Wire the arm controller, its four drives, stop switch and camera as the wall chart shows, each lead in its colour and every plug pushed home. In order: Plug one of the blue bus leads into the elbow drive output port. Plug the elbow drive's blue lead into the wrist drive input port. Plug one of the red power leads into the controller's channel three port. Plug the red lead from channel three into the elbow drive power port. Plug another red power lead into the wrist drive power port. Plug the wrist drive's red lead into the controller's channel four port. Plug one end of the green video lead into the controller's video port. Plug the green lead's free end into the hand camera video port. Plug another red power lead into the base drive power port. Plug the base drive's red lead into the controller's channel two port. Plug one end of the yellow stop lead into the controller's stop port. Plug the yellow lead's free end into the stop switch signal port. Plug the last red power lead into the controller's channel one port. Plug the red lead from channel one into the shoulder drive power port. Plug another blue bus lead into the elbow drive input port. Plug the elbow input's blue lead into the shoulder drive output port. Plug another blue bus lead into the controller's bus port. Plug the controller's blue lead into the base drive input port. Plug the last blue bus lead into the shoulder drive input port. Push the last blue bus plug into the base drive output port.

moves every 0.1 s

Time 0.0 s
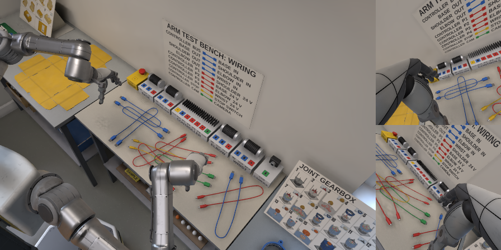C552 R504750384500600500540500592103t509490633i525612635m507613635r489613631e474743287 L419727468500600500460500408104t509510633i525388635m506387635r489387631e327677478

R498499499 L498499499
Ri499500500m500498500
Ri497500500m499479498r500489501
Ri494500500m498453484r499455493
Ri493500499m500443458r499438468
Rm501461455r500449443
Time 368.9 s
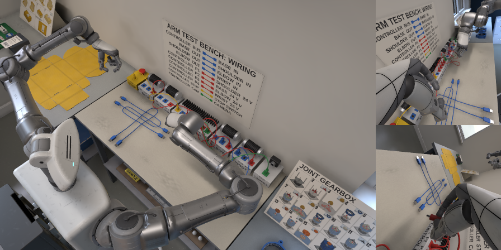C552 R488775460523587543412501547000t518541621i519561622m507549567r489547560e546728352 L411735509500594466400500501010t517468622i518430624m507453580r489456571e318709478

R482503545517508491500t503529484
R482504547517508491500t503529484
R482506548517508491500t503529484
R483507549516508490500t503529484
R483510550515507490500t503529484
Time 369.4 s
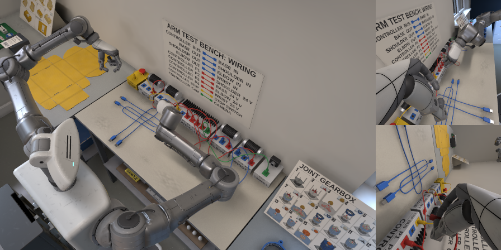C552 R481777485542570558419500559000t518541621i519561622m507549567r489547560e532748372 L411735509500594466400500501010t517468622i518430624m507453580r489456571e318709478

R484513550514507490500t503529484
R487516548512507490500t503529484
R490519543511506491500t503529484
R494522535509504493500t503529484
R498524526506502495500t503529484i506474481
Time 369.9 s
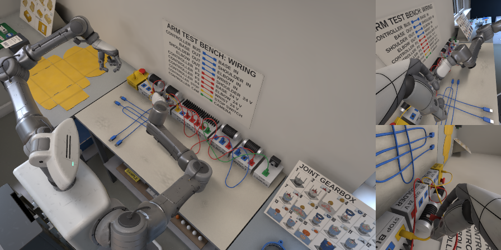C552 R476786511558551563426500568000t518541621i519561622m507549567r489547560e509763387 L411735509500594466400500501010t517468622i518430624m507453580r489456571e318709478

R501521518504501497500t503529484
R503517510t503529484
R503512504501500499500t503529484
Rt503527486i505475483
Rt502522489i504479487m500501499r499501499
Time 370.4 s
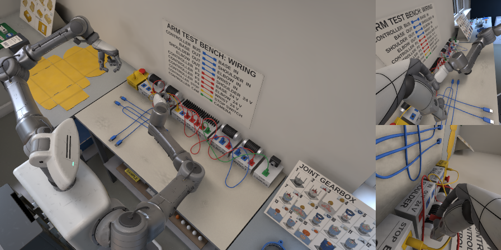C552 R477793517560547564427500568000t518540621i520561622m507549567r489547560e502768389 L411735509500594466400500501010t517468622i518430624m507453580r489456571e318709478

Rt502517492i503484491m500501498r499501498
Rt501512495i502488494
R501501500501500500500t501512495m500499500r501500500
R502504501502500499500t501513495m500499501r500500501
R502505501t501513495
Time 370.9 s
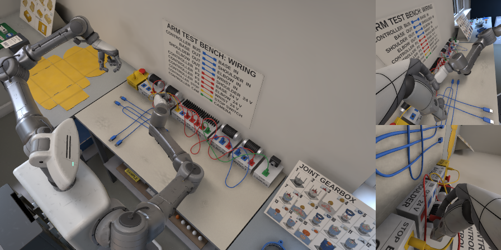C552 R477795518561546565427499568000t518540622i520561622m507549566r489547559e501769389 L411735509500594466400500501010t517468622i518430624m507453580r489456571e318709478

R500504500501500499500t501513495m500500501
R500503499t501513495
R500503498t501513495
R500503498
R500503498
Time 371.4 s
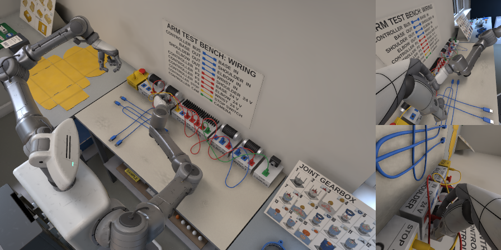C552 R477797518561545565427499568000t518540622i520562622m507549567r488547560e499771389 L411735509500594466400500501010t517468622i518430624m507453580r489456571e318709478

R501504499t502515494i501487493r500499501
Rt502518492i502484491
Rt503521490i504481489
Rt503524488i505479486
Rt504527486i506476484
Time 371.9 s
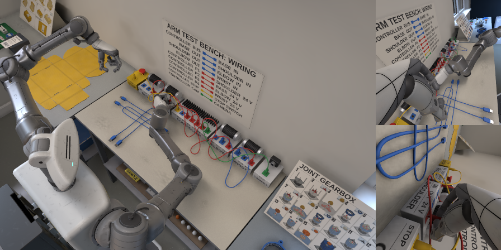C552 R477797518561545565427500568000t518540621i519561622m507549567r488546560e499771389 L411735509500594466400500501010t517468622i518430624m507453580r489456571e319709478

Rt504530483i506474481
R501503499t504530483
R501506499t504530484
R501508499t504530484
R501510499t504530484
R501511499t504531483i506473481
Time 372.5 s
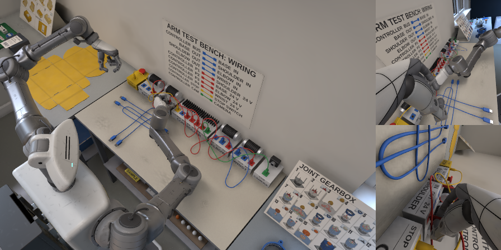C552 R477799518561544565427499568000t518540621i519561622m507549567r488546560e498772389 L411735508500594466400500501010t517468622i518430624m507453580r489456571e319709478

R502511499t504531483
Rt504531483
Rt504531483
Rt504531483
Rt504531483
Rt504531483
Rt504531483 Lt499501502i499498502
Rt504531483 Lt498509508i498488509
Rt504531483 Lt495524513i498473512
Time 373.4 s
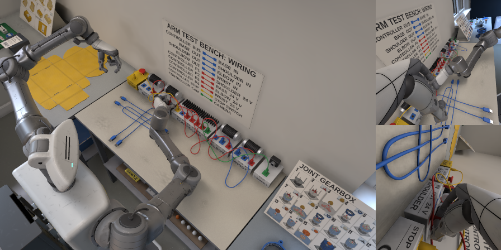C552 R477799518561544566427499568000t518540621i519561622m507549567r488546560e498772388 L411735508500594466400500501021t515474628i516421631m507453580r489456571e319709478

Rt504531483 Lt494533509i499467507
Rt504531483 Lt495531502i501474501
Rt504531483 Li501486498
Rt504531483 Lt499508498
Rt504531483
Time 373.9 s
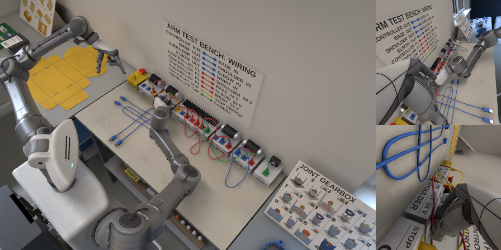C552 R477799518561544566427499568000t518540621i519561622m507549567r488546560e498772388 L411735508500594466400500501072t509509633i517388634m507453580r489456571e319709478

Rt504531483
Rt504531483 Lt501497500i500505501
R501504499t503525488i505478486m500499503r501499501 Lt501493501i500508501
R500501499500500500500t500509496i501492496m500498507r501499505 Lt502491501i500510501
R500499499t499495500i499505501m500499508r500500507 Lt502490500i500510500
Rt499492501i499508502r500498509 Lt502490500i500510500
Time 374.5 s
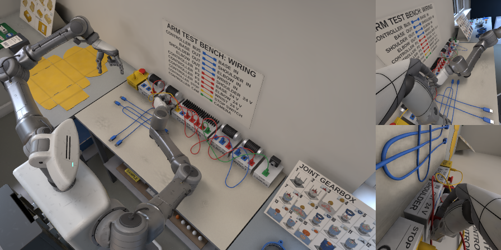C552 R477799518561545566427499568000t518539621i519562622m507547574r489545565e498772388 L411735509500594466400500501056t510499634i517400636m507453580r489456571e319709478

R500497499t499492501i499509502e500496502 Lt502490500i500510500
R500494498t499494501i499505501m499500502e502495502 Lt502490500i500510500
R497491494t500499500i500501500m499500505e503496501 Lt502490500i500510500
R493489490i500499500 Lt502490500i500511500
R489483486t500501500 Lt502491500i500511500
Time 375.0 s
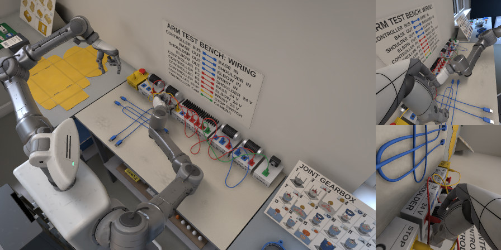C552 R476796516561544566427499568011t517532622i518570624m506547580r489543571e501771388 L411735509500594466400500501032t513483634i517417636m507453580r489456571e318709478

R486478484 Lt501492500i499511500
R486470481499501501500 Lt501493501i499505500
R489463478497503503500 Lt501492501i500505500
R500464472494504506500 Lt500494499i501511498r500500499
R515470464492506507500 Lt500499500i500502500r500501500
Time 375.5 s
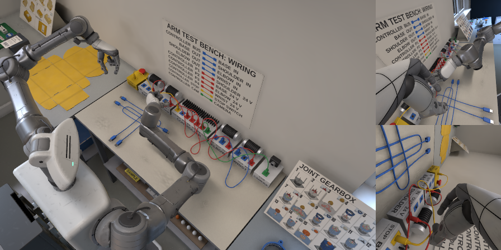C552 R470780505560550562429499571010t517532622i518570624m506547580r489543571e508765386 L411735509500594466400501501013t515471634i516431635m507453580r489456571e318709478

R524474459491507508500e531483485 Lt500498500i500499500
R528476458491507509500
R529478459491507511500
R530480459490508512500 Lr500499500
R530480460489508512500
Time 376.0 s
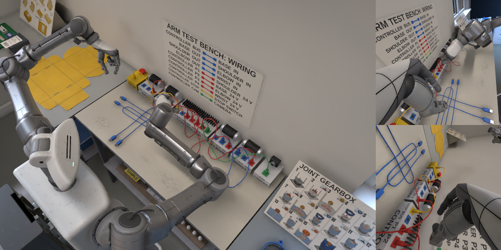C552 R485769482556570545439498579010t517532622i518570624m506547580r489543571e525758375 L411735509500594466400500501012t515469634i517430635m507452580r489457571e318709478

R531480459489508512500
R532481459490509513500
R532482459490509514500
R532482460491509515500
R532483460491509515500
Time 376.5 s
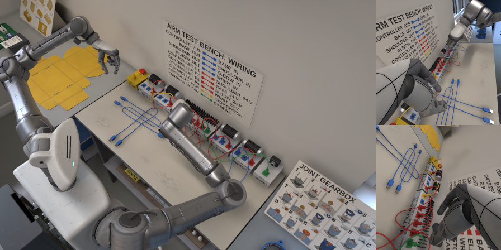C552 R501760460541588524451498587010t517532622i518570624m506547580r489543571e538752360 L411735509500594466400501501012t515469635i517430635m507452580r489456571e318709478

R532483460491509515500
R532483460492509515500
R533483459493509516500
R534484459493509516500
R534484459493509516500
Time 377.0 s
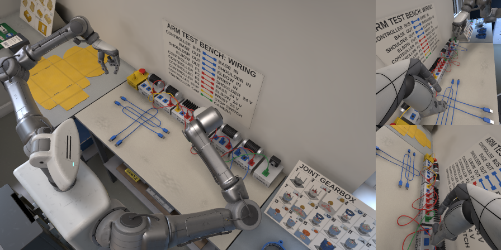C552 R518752437516598507467499594010t517532622i518570624m506547580r489543571e547747340 L411735509500594466400501501012t515469635i517430635m507452580r489456571e318709478

R534485458494508516500
R534485458495508515500
R535485458495508515500
R535485458496508515500
R534485457497507514500
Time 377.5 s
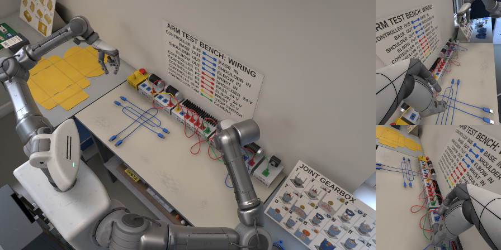C552 R533745417491600499480499598010t517532622i518570624m506547580r489543571e550743318 L411735509500594466400501501012t515469634i517430635m507452580r489456571e318709478

R534485457497506513500
R533486459498506512500
R529488463498505510500
R525489467498504508500
R521490473499503506500
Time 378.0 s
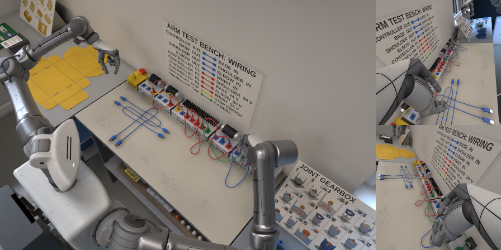C552 R550737394469595498491499600010t517532622i518570624m506547580r489543571e550739300 L411735509500594466400500501012t515469635i517430635m507452580r489456571e318709478

R516493478
R509495487
hold
R500499498
hold
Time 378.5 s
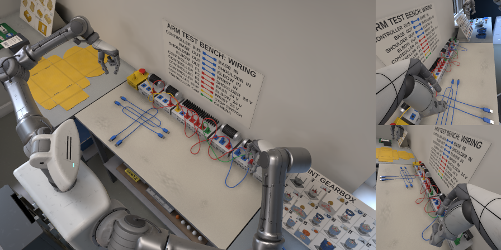C552 R555735388466594498492500600010t517532622i518570624m506547580r489543571e549737296 L411735509500594466400500501012t515469634i517430635m507452580r489456571e319709478

hold
L500505497499502501500
L503521491497508502500
L507544483494516504500
L509563473491524506500
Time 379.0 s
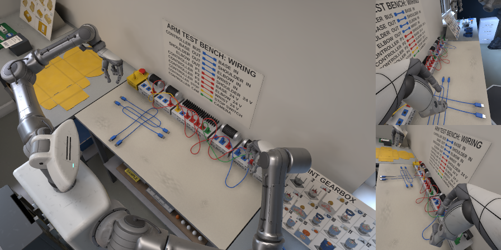C552 R555735387466594498492500600010t517532622i518570624m506547580r489543571e549737296 L413749503489591461402496519012t515469635i517430635m507452580r489456571e322716481

L510571465489529506500e533547518
L509568459488532505500e536548515
L507557459488530503500e535543511
R499499498 L505541466490523501500
L502523479494514500500
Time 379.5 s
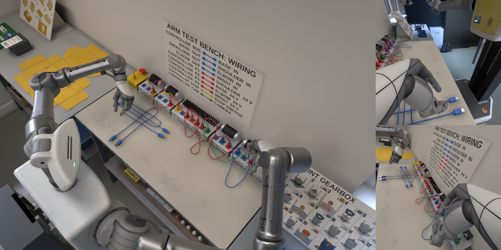C552 R555735388466594498492500600010t517532622i518570624m506547580r489543571e549737296 L416778485463582456422499563012t515469634i517430635m507452580r489456571e338739487

L500508491
hold
hold
hold
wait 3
L499500500
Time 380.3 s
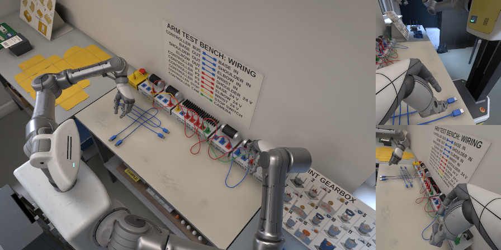C552 R555735388466594498492500600010t517532622i518570624m506547580r489543571e549737296 L416780483461581456425500567012t515469634i517430635m507452580r489456571e340741488

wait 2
L500499499
hold
L498503497
L494510494
L491517490501500501500
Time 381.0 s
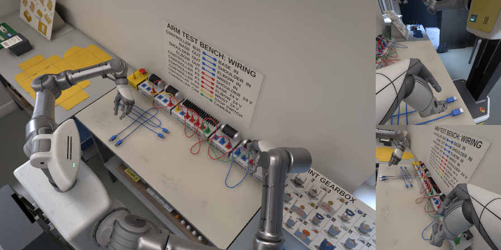C552 R555735388466594498492500600010t517532622i518570624m506547580r489543571e549737296 L415782482461581456425500566012t515469634i517430635m507452580r489456571e339742487

L489523488
L488528486
L487532485501500500500
L487533486501501501500
L489531488
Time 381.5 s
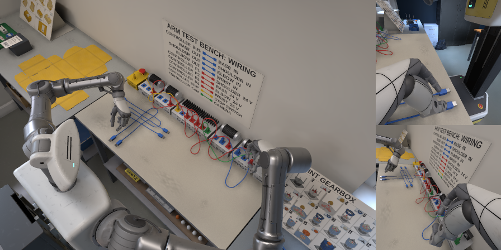C552 R555735388466594498492500600010t517532622i518570624m506547580r489543571e549737296 L409799475459581457426498567012t515469634i517430635m507452580r489456571e333747483

L492528490
L495523493501500500500
L497518496
L498513498
L498507499
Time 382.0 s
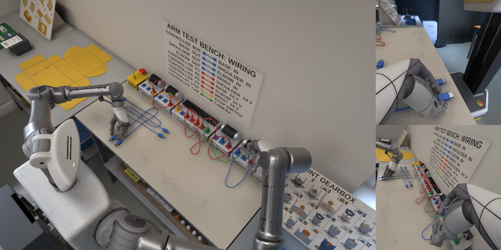C552 R555735388466594498492500600010t517532622i518570624m506547580r489543571e549737296 L406810472459581458426497567012t515469634i517430635m507452580r489456571e331753481

L499503499
hold
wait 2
L499500499500500500500t501496500i500503500
Lt501494500i500504500
L499500499501500500500i500504500
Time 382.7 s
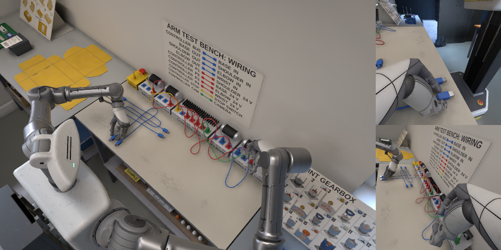C552 R555735388466594498492500600010t517532622i518570624m506547580r489543571e549737296 L406812472458581458426497567010t515468635i517431635m507453580r489456571e331753481

Lt501494500i500505500
Lt501495500i500505500
Lt501493498i501506498
Lt502480492i503519492m500500497r500500497
Lt504468485i506530485
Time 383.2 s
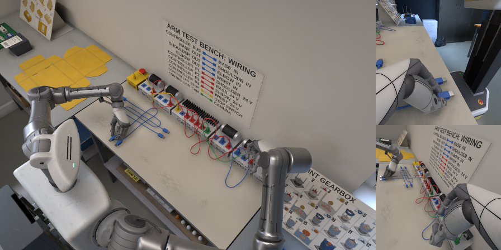C552 R555735388466594498492500600010t517532622i518570624m506547580r489543571e549737296 L406812472458581459426496567003t516463635i517435636m507452580r489456571e331753481

Lt504466483i507533483m500500496r500500497
L500498500t503470486i506530485m500500497r500500497
L500493500t502478491i504523490m500500497r500500497
L500486500t501486495i503515494m500500497r500500497
L501477500t501486495i503515495m500500497r500499497
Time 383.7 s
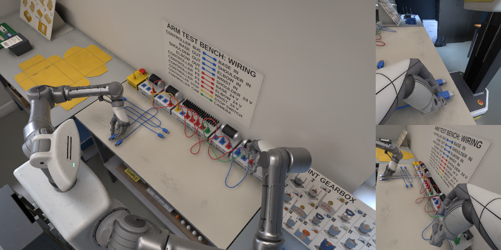C552 R555735388466594498492500600010t517532622i518570624m506547580r489543571e549737296 L406809472458581459426496567002t517462634i517436635m507452574r489456565e331751481

L504471502t501485495m500500497r500499497
L507465505499497500500t501485495m500500497r500499497
L511460507499494501500t501485495m500500497r500499497e504480507
L515456510500491501500t501483494i502517493m500500497
L518454513500488500500t501485495i502516494m500499497r500499499
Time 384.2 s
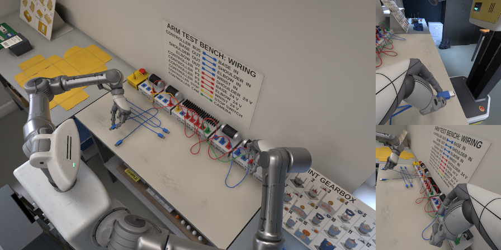C552 R555735388466594498492500600010t517532622i518570624m506547580r489543571e549737296 L412789475461581456421495561002t517462634i518435635m507452569r489454561e332741484

L521455515499486499500t502481494i503519493
L522457516499486500500t502478492i504522491
L521456515500485500500t503474489i504525489
L519454513500484500500t503471487i503529486
L515452510500483500500t504468485i505531484
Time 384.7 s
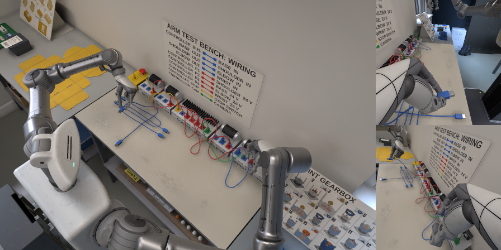C552 R555735388466594498492500600010t517532622i518570624m506547580r489543571e549737296 L423767483474581447408496539002t517461634i517436635m507451567r489454560e335732487

L512450508500482499500t504467484i507533483m500500501
L510449506500482499500t504467484e493474499
L508449504500482500500t504468484e493472497
L506449503500482500500t504468485e491474495
L505450502500482499500t503471487i506530485e491475494
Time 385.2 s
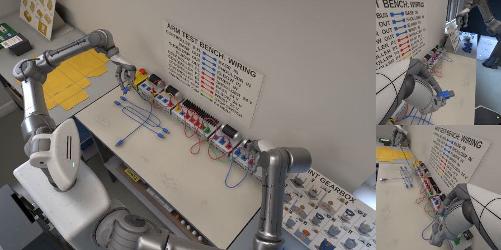C552 R555735388466594498492500600010t517532622i518570624m506547580r489543571e549737296 L430739487492581442400495506001t517461634i517436635m507451568r489454560e330717485

L504449501500482499500t503469486i506532484
L503448500500482500500t504468485i507533483
L503448500500482500500t503471487i506530485
L503448499500482499500t503468485i506533483
L502447499500483499500t504468485
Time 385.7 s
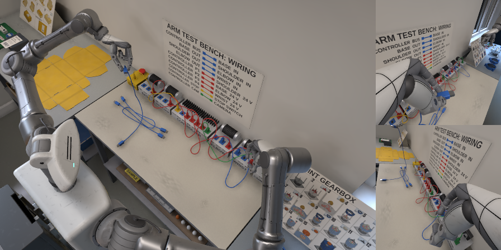C552 R555735388466594498492500600010t517532622i518570624m506547580r489543571e549737296 L434708488515581443405496469001t517461634i517436635m507451568r489454560e327704482

L501447498500483500500t504468485
L501447498500484500500t503468485
L501448498500485499500t503468485
L501449497500486499500t503468485e514482502
L501452497501488500500t503468485
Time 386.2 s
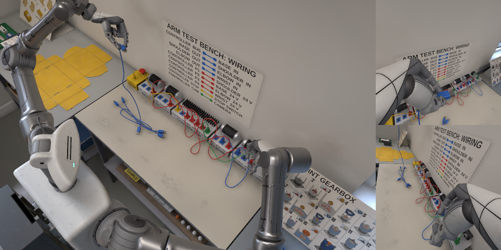C552 R555735388466594498492500600010t517532622i518570624m506547580r489543571e549737296 L435682488530581449417496444001t517461634i517436635m507451568r489454560e331694481

L501457497501490500500t503468485
L501464498500492500500t503468485
L500471498500494500500t503468485
L499478498500496500500t503468485
L498488498t503468485
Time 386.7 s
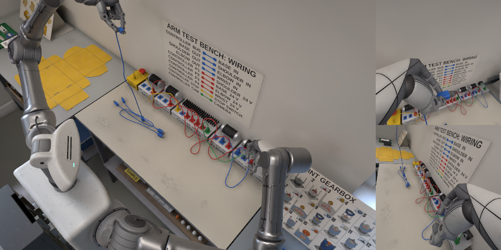C552 R555735388466594498492500600010t517532622i518570624m506547580r489543571e549737296 L437662487538581455427496431001t517461634i517436635m507451568r489454560e340686483

L499496498t502475489i504527487m500500499
Lt501483494i503519493r500499499
Lt501487495i501516494
Lt501486495
Lt501486495
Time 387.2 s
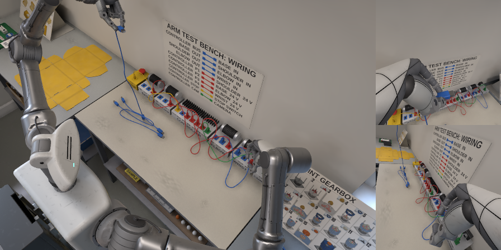C552 R555735388466594498492500600010t517532622i518570624m506547580r489543571e549737296 L437660487538581455428496431003t516462634i517436635m507451567r489453559e341686483

Lt501485495i502515494r500500501
Lt501485495
Lt501485495
Lt501485496m500500501
Lt501485496
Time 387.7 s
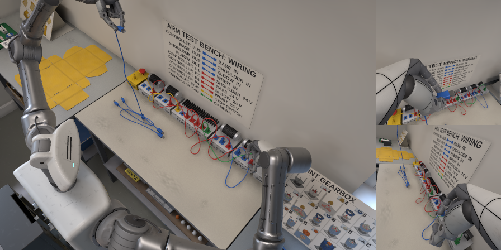C552 R555735388466594498492500600010t517532622i518570624m506547580r489543571e549737296 L436660487538581455428496431003t516463634i517436635m507451567r489453560e341686483

Lt501485495
Lt501484495
Lt501484495
Lt501485495
Lt501485495
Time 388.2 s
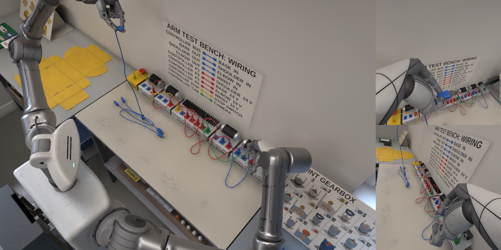C552 R555735388466594498492500600010t517532622i518570624m506547580r489543571e549737296 L436660487538581455428496431003t516463634i517436635m507451568r489453560e341686483

Lt501485495
Lt501485495
Lt501485495
Lt501485495
Lt501485495
L499499500t501485495
L505495505t501485495
L511489512t501485495
L514483517t501485495
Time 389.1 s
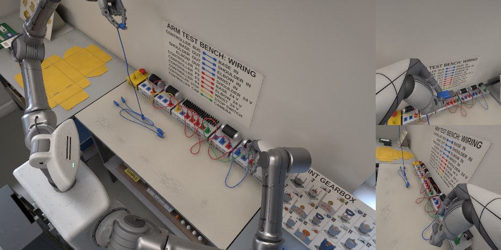C552 R555735388466594498492500600010t517532622i518570624m506547580r489543571e549737296 L438658489538581455428496431003t516463634i517436635m507451568r489453560e345685484

L515478518t501483494i503517494
L513473517t502479492i504520492
L509469515t502475490i504523490
L505470511t502473488i504527488
L502475507t503470487i506530486
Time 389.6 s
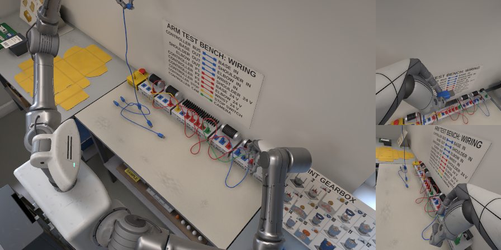C552 R555735388466594498492500600010t517532622i518570624m506547580r489543571e549737296 L446644499538581454428495431001t517461634i517436635m507451568r489453560e363676483

L500485503t504468485i507532484
L499494500t503468485
Lt503470486i506529485
Lt502479492i504521491m499500499r500500499
Lt500487495i502513495
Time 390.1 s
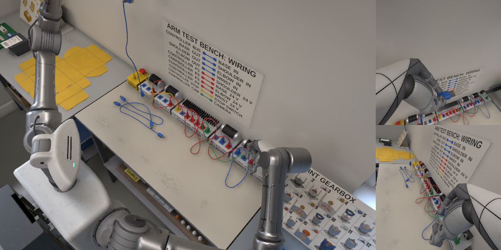C552 R555735388466594498492500600010t517532622i518570624m506547580r489543571e549737296 L446640500538581455428496431000t517460633i518438634m507451568r489453560e366673482

Lt501487495
Lt500487495
L498499499t500487495
Lt500487496m500500501r500500501
Lt500486496
